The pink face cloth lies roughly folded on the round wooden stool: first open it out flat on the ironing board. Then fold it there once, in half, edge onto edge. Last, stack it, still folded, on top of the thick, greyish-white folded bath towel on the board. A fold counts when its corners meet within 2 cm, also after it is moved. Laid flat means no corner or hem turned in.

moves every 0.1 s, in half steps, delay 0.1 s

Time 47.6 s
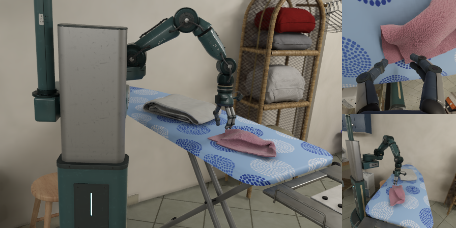C517 R557603574504600492545491411043t500471622i510528623m490528624e512507578

R511504481507564500500
R509504483507564500500
R511502484507566500500
R511504484506564501500
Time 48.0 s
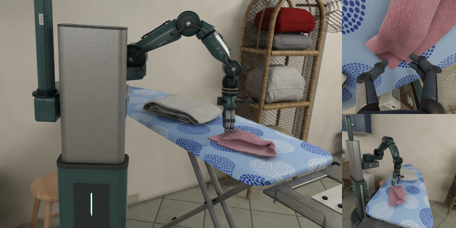C517 R559604570501600497496497400043t500471622i510528623m490528624e515509574

R509510485506556501500
R506516488506546501500
R504522492503532500500
R502530496500518500500
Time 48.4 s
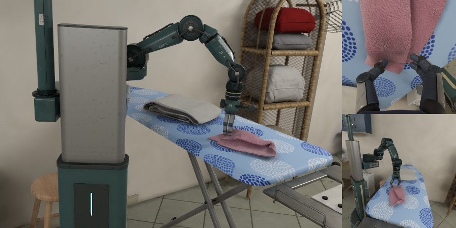C517 R561607567499600500462500408043t500471622i510528623m490528624e518513572

R499532498500508500500
R497528500
R498516501
hold
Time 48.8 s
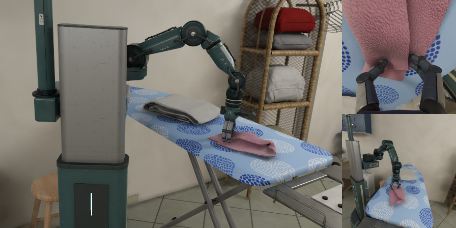C517 R562613567499600500458500409042t500471622i510528623m490528624e520517571

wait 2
R497502500
Rt500505501i500495500m500494500
hold
Rt500505500i500495500m500494500
Rt500506500i500495500m500494500
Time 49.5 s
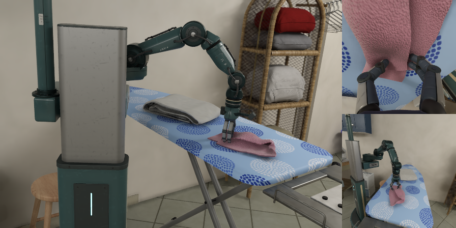C517 R562613567500600500458500409037t500473623i510525623m490524624e520517571

Rt500506500i500494500m500494500
Rt500501500m500494500
Rt500501499i500494499m500494499
Ri500493499m500494499
